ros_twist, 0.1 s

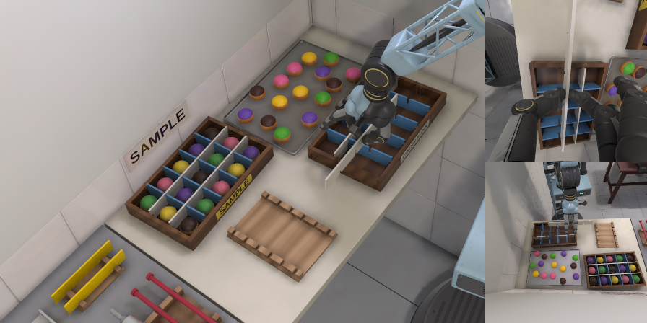R 496 -31 138, 19 -5 -98, 97 -14 19, 0, tips 0 -11 175, 30 95 176, 0 11 177, -30 94 176. Base. Camera 39 1065 1508, 39 -51 -77, -87 -48 -13

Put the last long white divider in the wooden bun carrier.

twist: {linear: {x: -0.033, y: -0.237, z: 0.000}, angular: {x: 0.00, y: 0.00, z: 0.00}}
gripper: {position: 0.000}
thumb: {thumb_x: 0.000, thumb_y: 0.000, thumb_z: 0.000}
index: {index_x: 0.000, index_y: 0.000, index_z: 0.000}
middle: {middle_x: 0.000, middle_y: 0.000, middle_z: 0.000}
ring: {ring_x: 0.000, ring_y: 0.000, ring_z: 0.000}
cmd_vel: {linear: {x: 0.000, y: 0.000}, angular: {z: 0.00}}
